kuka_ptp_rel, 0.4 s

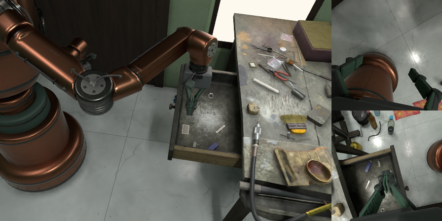R joints 28 77 -11 88 71 -106 -38, 510 -681 804, -13 -13 -98, -70 71 0, 0. L joints 10 -4 -53 95 -1 -100 56, 347 -56 484, -1 0 -100, 0 -100 0, 138. Torso joints 274. Camera 13 -1098 1584, 42 47 -78, 79 -61 6

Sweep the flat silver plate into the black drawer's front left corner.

R: PTP_REL {A1 -2.29, A2 1.64, A3 3.01, A4 2.14, A5 1.70, A6 0.59, A7 0.67}
R: GRIP(1.5)
L: PTP_REL {A1 0.46, A2 0.27, A3 -0.39, A4 1.30, A5 -1.15, A6 -0.24, A7 0.30}
SET_torso({t1 -35.8})
